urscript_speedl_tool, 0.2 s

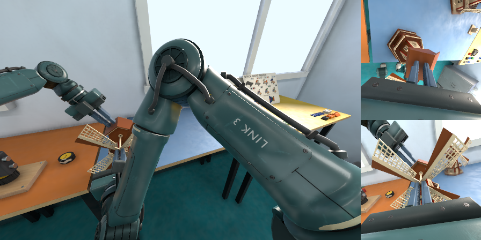R -195 289 283, -38 0 92, 92 -1 38, 6. L -274 240 401, 47 86 19, 80 -50 33, 13. Base. Camera 450, 0 50 87, 100 0 0

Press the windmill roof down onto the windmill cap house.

speedl(in_tool([0.001, 0.000, 0.025, 0.00, 0.00, 0.00]), a=5) # right
rq_move(254) # right
speedl(in_tool([0.000, 0.000, 0.000, 0.00, 0.00, 0.00]), a=5) # left
rq_move(226) # left
set_base([0.000, 0.000, 0.00])
